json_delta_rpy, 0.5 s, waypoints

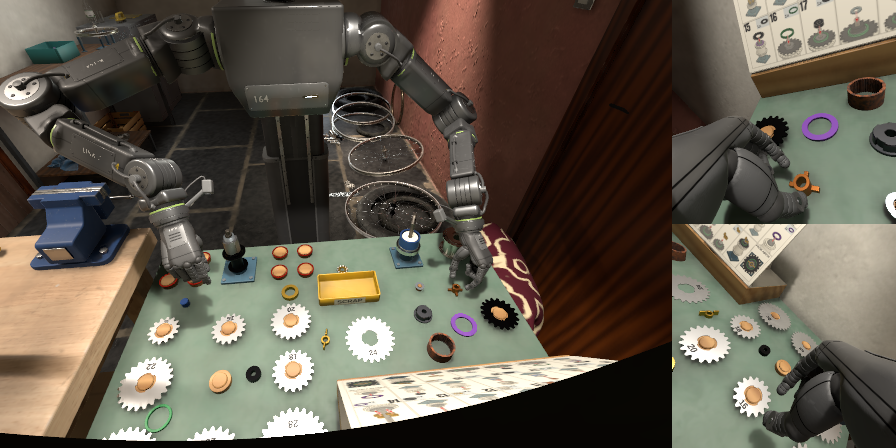R 470 -184 931, -3 12 -99, 97 26 1, 10, tips 13 23 105, 13 55 105, 5 37 62, -9 34 55, -18 33 50. L 478 362 834, 16 -30 -94, -87 -49 0, 17, tips 13 -18 105, 13 -60 105, 5 -37 63, -8 -34 56, -18 -33 50. Base. Camera 886 23 1404, -74 9 -66, 12 99 0

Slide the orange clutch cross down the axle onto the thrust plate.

{"right": {"position": {"x": 0.0, "y": -0.7, "z": 0.1}, "rotation": {"roll": -0.3, "pitch": -0.2, "yaw": -0.1}, "thumb": {"thumb_x": -0.7, "thumb_y": 0.9, "thumb_z": 0.0}, "index": {"index_x": 0.1, "index_y": 0.5, "index_z": 0.0}, "middle": {"middle_x": -0.1, "middle_y": 0.6, "middle_z": -1.5}, "ring": {"ring_x": -0.1, "ring_y": 0.1, "ring_z": -0.5}, "little": {"little_x": 0.7, "little_y": 0.0, "little_z": -0.6}}, "left": {"position": {"x": 3.2, "y": -6.4, "z": -18.0}, "rotation": {"roll": 0.1, "pitch": -0.1, "yaw": 0.0}, "grip": 0.22, "thumb": {"thumb_x": -0.1, "thumb_y": 0.0, "thumb_z": 0.0}, "index": {"index_x": -0.4, "index_y": -0.3, "index_z": 0.1}, "middle": {"middle_x": -0.1, "middle_y": -0.1, "middle_z": 0.4}, "ring": {"ring_x": -0.1, "ring_y": -0.3, "ring_z": -1.3}, "little": {"little_x": 0.2, "little_y": 0.0, "little_z": 0.1}}, "base": {"forward": -0.3, "left": 0.5, "turn_left": 0.0}}
